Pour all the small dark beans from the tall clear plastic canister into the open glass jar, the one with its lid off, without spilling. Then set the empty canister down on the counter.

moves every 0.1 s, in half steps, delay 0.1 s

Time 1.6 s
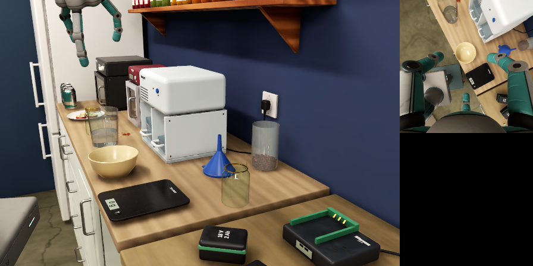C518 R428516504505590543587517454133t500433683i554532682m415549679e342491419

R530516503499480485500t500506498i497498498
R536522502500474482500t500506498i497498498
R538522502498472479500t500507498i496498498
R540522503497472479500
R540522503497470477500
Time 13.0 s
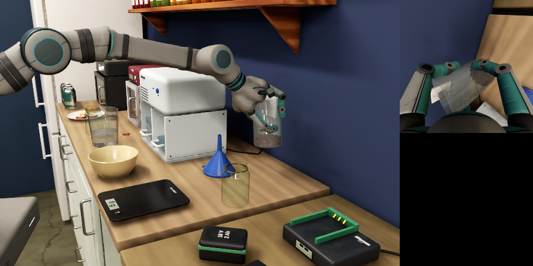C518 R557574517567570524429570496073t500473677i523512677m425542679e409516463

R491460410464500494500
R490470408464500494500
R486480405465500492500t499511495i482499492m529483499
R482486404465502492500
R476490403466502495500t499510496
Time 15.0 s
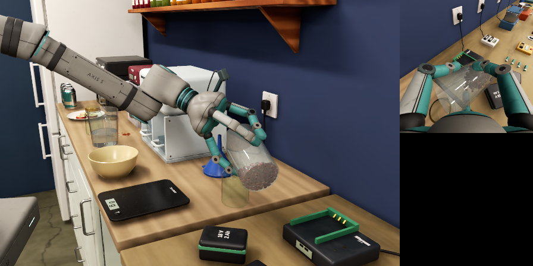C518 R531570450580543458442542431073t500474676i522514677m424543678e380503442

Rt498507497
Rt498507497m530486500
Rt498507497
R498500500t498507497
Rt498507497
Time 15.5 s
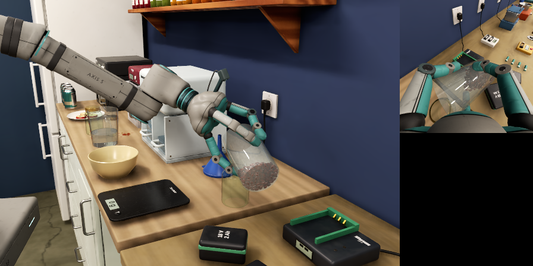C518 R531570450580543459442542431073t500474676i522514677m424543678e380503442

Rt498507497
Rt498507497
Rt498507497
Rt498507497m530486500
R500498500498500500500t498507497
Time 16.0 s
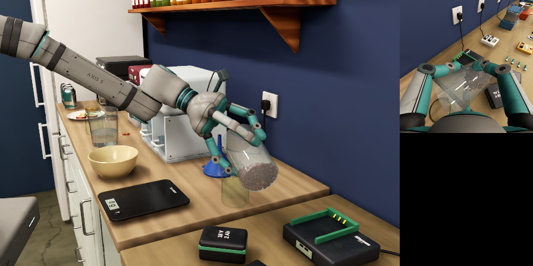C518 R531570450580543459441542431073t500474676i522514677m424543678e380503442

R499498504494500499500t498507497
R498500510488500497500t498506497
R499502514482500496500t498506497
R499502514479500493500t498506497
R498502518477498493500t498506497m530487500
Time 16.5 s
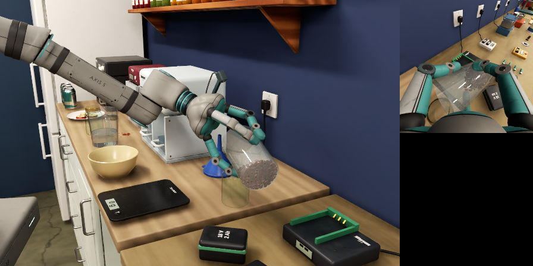C518 R531571452581535454443535426073t500474676i522514677m424543678e382505444

R498502520475498492500t498506497
R498504520473498492500t498506497
R500502520473498492500t498506497
R498502518477500495500t498506498
R497500516480500496500t498506498
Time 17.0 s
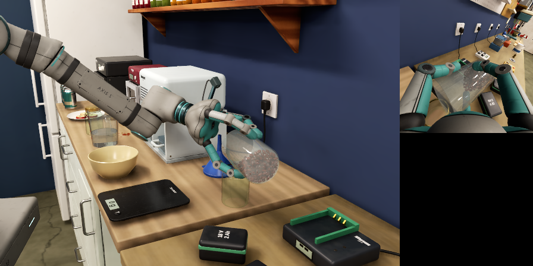C518 R531571458584519448445521419073t500474676i522514677m425543678e387508447

R497498514483500494500t500512495i481488489m532482500
R497494512485500495500
R498496508488500497500
R499498504494500499500
Rt500513494
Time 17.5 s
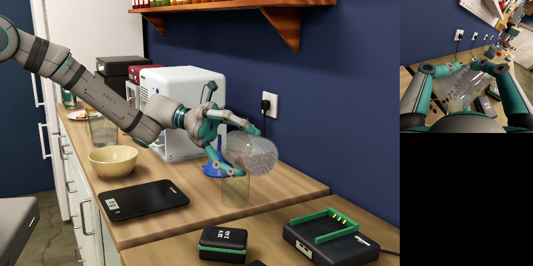C518 R530570460584510447446513417071t500474676i521509676m425543678e389510449

hold
hold
hold
hold
hold
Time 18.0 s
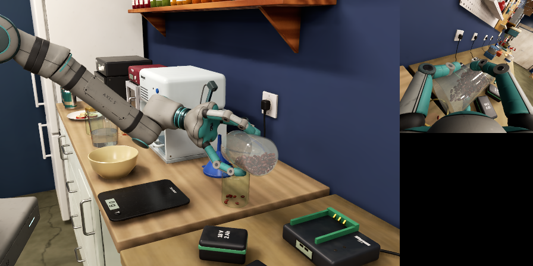C518 R530570460584510447446513417070t500474676i521509676m425543678e389510449

R500496502494500499500
R499496506490500498500
R499496506492500498500
R499496506492500498500
R499496504492500498500
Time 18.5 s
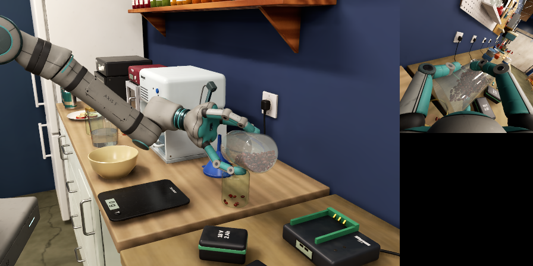C518 R530569461584506446446509416070t500474676i521508676m425543678e390511450

R497498503492500498500
R499498504495502497500
R499498504495502497500
hold
R499496504496500499500
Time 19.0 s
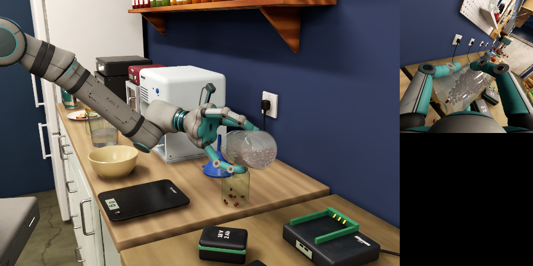C518 R530569462584502445445506416070t500474676i521508676m425543678e391512451

R499498504496500499500
R500498502496500499500
R500498502496500499500
R500498502496500499500
hold
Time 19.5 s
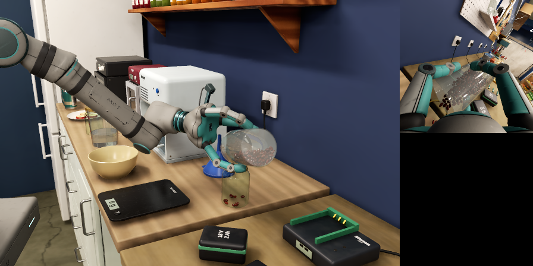C518 R529569463584499445445503416070t500474676i521508676m425543678e392512452

R500498502496500499500
hold
R498500502
R498498502498500500500
hold
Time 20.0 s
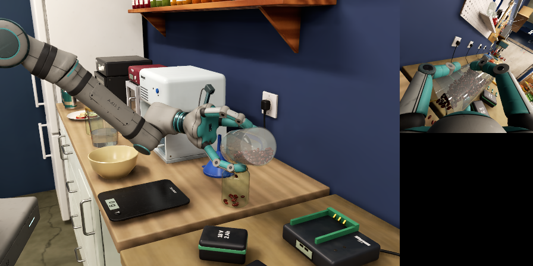C518 R529568464584498445445502416070t500474676i521508676m425543678e392513452

R500498502498500500500
hold
R500500502498500500500
hold
R500498500496500499500
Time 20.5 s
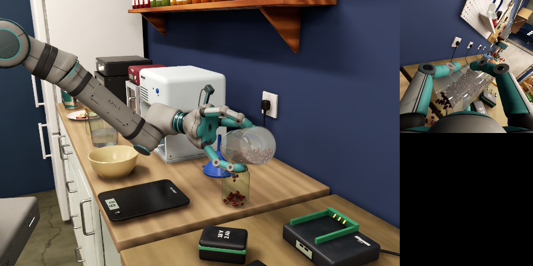C518 R529569464584497445445501416070t500474676i521508676m425543678e393513452

hold
R500498502
hold
R500500502498500500500
hold
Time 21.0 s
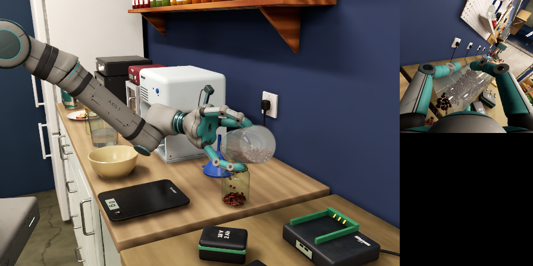C518 R529568464584496445445500416070t500474676i521508676m425543678e393513453

R500498502498500500500
hold
R500498502498500500500
R500500500496500499500
R498500500
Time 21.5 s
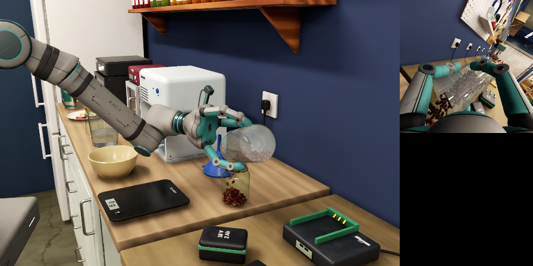C518 R529568465584494446445499416070t500474676i521508676m425543678e393514453

R498498500
R500498502498500500500
hold
R500500502498500500500
hold
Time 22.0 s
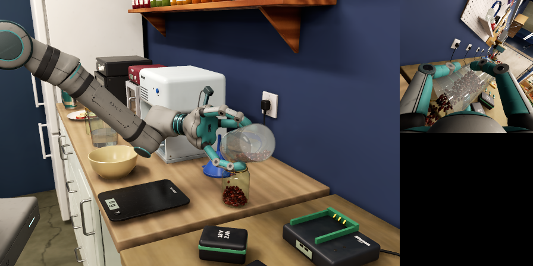C518 R529568465584493446445498416070t500474676i521508676m425543678e393514453

R500498500498500500500
R500498500
R500500502498500500500
hold
R500498502498500500500
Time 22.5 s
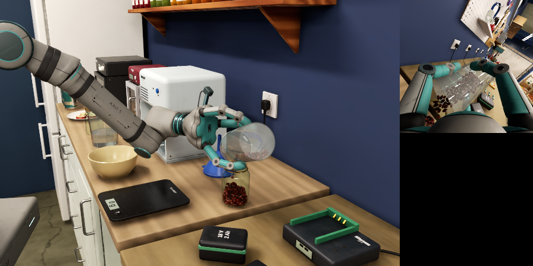C518 R529568465584492446445497416070t500474676i521508676m425544678e394514453

hold
R500498500498500500500
R498498500
R498500502498500500500
hold
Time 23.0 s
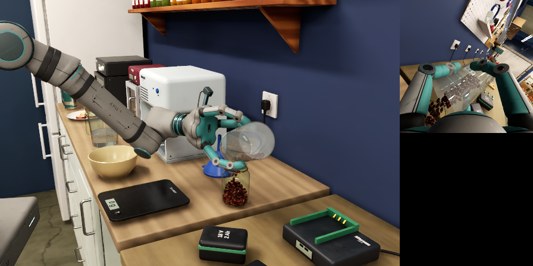C518 R528568466584491446445496416070t500474676i521508676m425544678e394514454

R500500502498500500500
hold
R500498500498500500500
R500498500496500499500
hold
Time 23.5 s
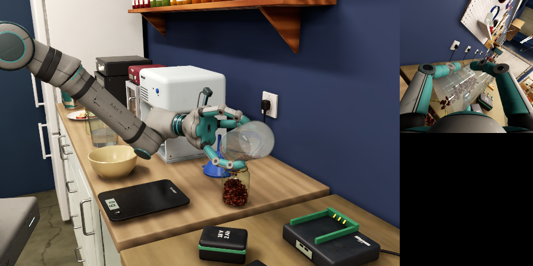C518 R528568466584490446445495416070t500474676i521508676m425544678e394515454

R500500502
hold
R500498502498500500500
hold
R500500500498500500500
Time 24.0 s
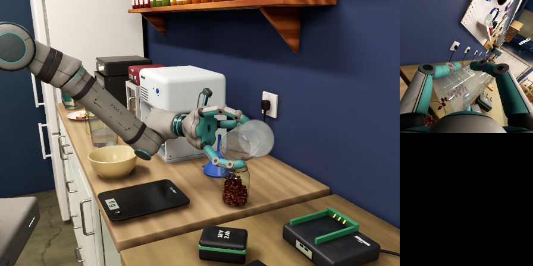C518 R528568466584489446445494416070t500474676i521508676m425544678e395515454

hold
R500500502498500500500
hold
R500498502498500500500
hold
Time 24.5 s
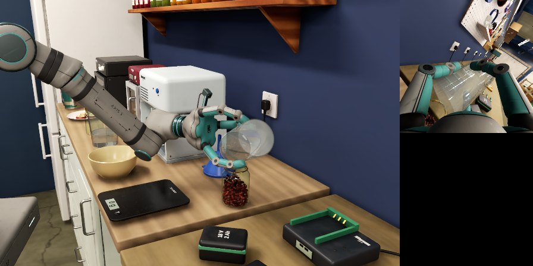C518 R528568467584488446445493417070t500474676i521508676m425544678e395515454

hold
hold
hold
R501496494506500501500
R503492488512500503500
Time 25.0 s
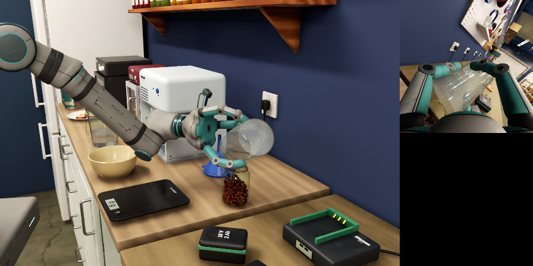C518 R528567466584489446445494416070t500474676i521508676m425544678e395515454

R505488485518500504500
R508486483523500507500
R509484486529500508500
R512482492533500507500
R514486501535502510500
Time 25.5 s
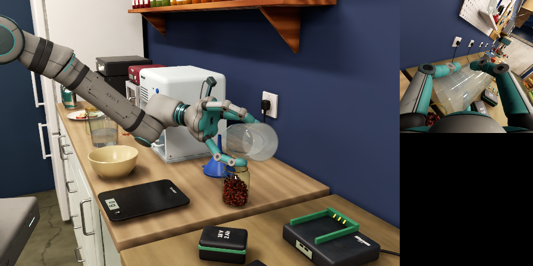C518 R531565463584507446445511417070t500474676i521508676m426544678e390510451

R514484509535502510500
R515488518535500510500
R517488524535500508500
R520490531535500508500
R518492537535500510500
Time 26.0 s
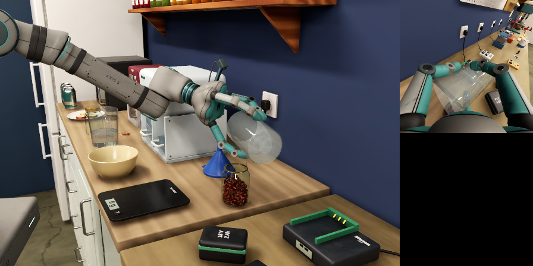C518 R536562468582531451443533425070t500474676i521508676m426544678e388507451

R519494543535500510500
R520496547535500508500
R519498551535500508500
R519498553535500510500
R520500556535500510500
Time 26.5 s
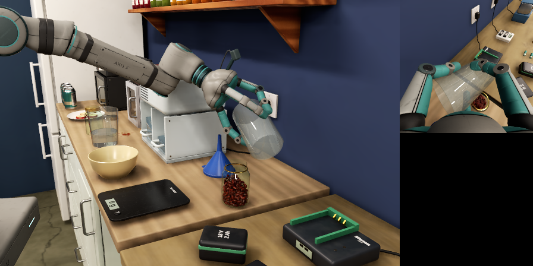C518 R541562482578552465439552440070t500474676i521508676m426544678e392507455

R522502556535500508500m531480499
R522502558535500508500
R522504558535500510500
R522508560535500510500
R522510558535500508500
